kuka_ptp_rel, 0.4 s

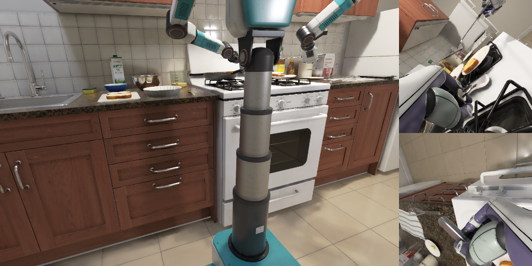R joints 28 97 -73 122 9 -73 -70, 320 -610 1095, 62 -78 2, -18 -17 -97, 4, tips 17 39 122, 20 59 122, 6 56 123, -12 54 118, -27 63 107. L joints 66 7 -101 79 37 -14 26, 473 -244 1003, 22 -36 -91, -21 89 -40, 0, tips 16 -48 119, 21 -61 122, 4 -56 122, -12 -65 119, -27 -74 108. Torso joints 591. Camera -666 468 1075, 89 -31 -32, -34 -94 -3

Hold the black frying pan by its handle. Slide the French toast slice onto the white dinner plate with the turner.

R: PTP_REL {A1 -0.77, A2 -12.41, A3 0.53, A4 5.30, A5 3.22, A6 -23.16, A7 10.96}
R: GRIP(0.0)
L: PTP_REL {A1 -0.11, A2 0.12, A3 0.16, A4 0.21, A5 -0.18, A6 -0.16, A7 0.01}
L: SET_thumb({thumb_x -0.7, thumb_y -0.9, thumb_z 0.2})
L: SET_index({index_x 0.1, index_y 1.3, index_z -0.7})
